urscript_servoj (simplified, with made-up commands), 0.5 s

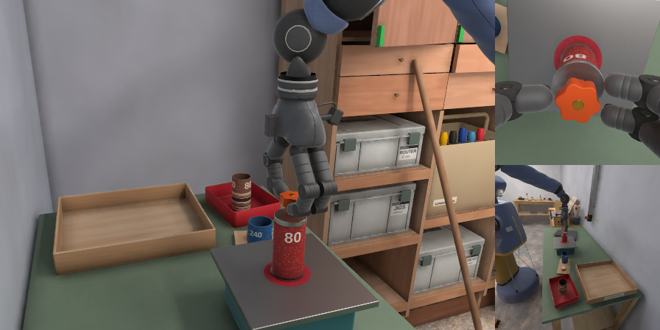R joints 141 15 -122 103 -63 44 56, 700 -1 1037, -1 -1 -100, -47 88 0, 43, tips 0 -33 158, 15 32 160, -15 32 160. Torso joints 466. Camera 727 656 1338, 7 -94 -34, -100 -8 2
servoj([2.4614, 0.2619, -2.1375, 1.7971, -1.1024, 0.7682, 0.9793])
rq_move(183)
set_thumb([0.000, -0.033, 0.158])
set_index([0.015, 0.032, 0.160])
set_middle([-0.015, 0.032, 0.160])
set_torso([0.466])

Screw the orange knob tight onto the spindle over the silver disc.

servoj([2.5466, 0.2137, -2.2682, 1.8147, -0.9222, 0.8235, 0.0199])
